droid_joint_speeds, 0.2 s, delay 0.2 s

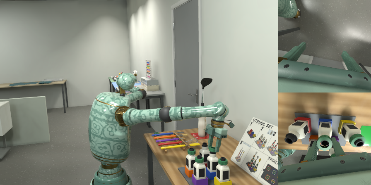R joints 120 49 -110 22 -133 133 -95, 531 -621 971, -17 0 -99, 28 -96 -5, 42. L joints 108 34 75 94 40 128 5, 196 677 964, 0 0 -100, 0 100 0, 110. Torso joints 208. Base. Camera -64 -1811 1502, 17 97 -16, 98 -18 -5

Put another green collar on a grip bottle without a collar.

[0.12, 0.39, 0.13, 0.71, 0.01, -0.12, 0.42, 0.71, 0.01, 0.00, 0.00, 0.01, 0.00, 0.00, -0.01, 0.00, 0.000, 0.000, 0.000, 0.00]
